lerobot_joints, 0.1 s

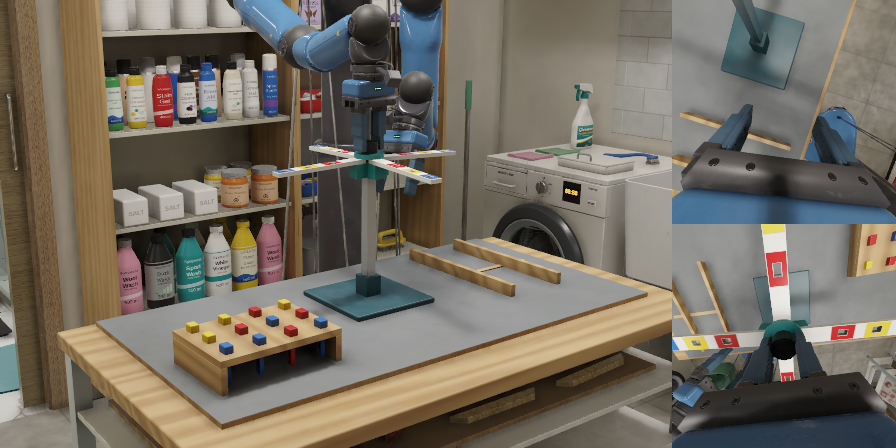R joints -36 65 42 0 -107 167, 615 170 324, 0 0 -100, 75 -66 0, 33. L joints 4 -8 135 11 -105 143, 422 196 197, 36 -16 -92, -60 -80 -9, 84. Torso joints 825. Base. Camera 2285 416 612, -95 -18 -26, -18 98 0
{"right_j1.pos": -35.8, "right_j2.pos": 65.2, "right_j3.pos": 41.9, "right_j4.pos": 0.1, "right_j5.pos": -107.2, "right_j6.pos": 166.9, "right_grip.pos": 35, "left_j1.pos": 3.6, "left_j2.pos": -8.2, "left_j3.pos": 134.6, "left_j4.pos": 11.0, "left_j5.pos": -105.4, "left_j6.pos": 143.3, "left_grip.pos": 90, "t1.pos": 824.5, "forward.pos": 0.0, "left.pos": 0.0, "turn_left.pos": 0.0}

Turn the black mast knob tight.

{"right_j1.pos": -35.7, "right_j2.pos": 65.3, "right_j3.pos": 42.0, "right_j4.pos": 0.1, "right_j5.pos": -107.3, "right_j6.pos": 166.9, "right_grip.pos": 49, "left_j1.pos": 3.6, "left_j2.pos": -8.3, "left_j3.pos": 134.5, "left_j4.pos": 11.0, "left_j5.pos": -105.4, "left_j6.pos": 143.3, "left_grip.pos": 90, "t1.pos": 824.6, "forward.pos": -0.1, "left.pos": 0.0, "turn_left.pos": 0.0}
